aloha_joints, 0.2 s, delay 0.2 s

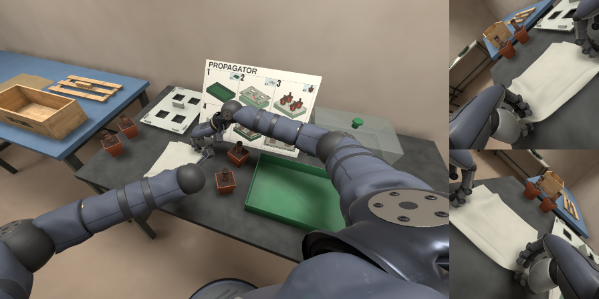R joints 48 44 -56 85 74 -53 -20, 597 -197 21, 1 4 -100, 67 74 3, 12, tips 15 32 124, 24 58 125, 6 59 125, -10 41 62, -21 39 57. L joints 63 4 -93 95 28 -108 118, 474 -42 20, 4 0 -100, -87 -50 -3, 12, tips 15 -31 124, 24 -56 126, 7 -60 125, -10 -40 63, -21 -39 57. Torso joints 682. Base. Head -29 49. Camera 119 -37 591, 58 -31 -75, -48 -88 0
[1.096, 0.069, -1.619, 1.663, 0.491, -1.877, 2.057, 0.12, 0.015, -0.031, 0.124, 0.024, -0.056, 0.126, 0.007, -0.060, 0.125, -0.010, -0.040, 0.063, -0.021, -0.039, 0.057, 0.839, 0.761, -0.971, 1.475, 1.299, -0.920, -0.354, 0.13, 0.015, 0.032, 0.124, 0.024, 0.058, 0.125, 0.006, 0.059, 0.125, -0.010, 0.041, 0.062, -0.021, 0.039, 0.057, 0.682, 0.000, 0.000, 0.000, -0.498, 0.854]

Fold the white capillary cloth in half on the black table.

[1.084, 0.048, -1.622, 1.667, 0.485, -1.897, 2.072, 0.28, 0.015, -0.026, 0.124, 0.024, -0.067, 0.125, 0.006, -0.068, 0.125, -0.010, -0.041, 0.066, -0.021, -0.039, 0.059, 0.819, 0.795, -0.965, 1.511, 1.306, -0.913, -0.351, 0.27, 0.015, 0.027, 0.125, 0.024, 0.067, 0.125, 0.006, 0.067, 0.125, -0.010, 0.041, 0.065, -0.021, 0.039, 0.060, 0.682, 0.000, 0.000, 0.000, -0.495, 0.854]
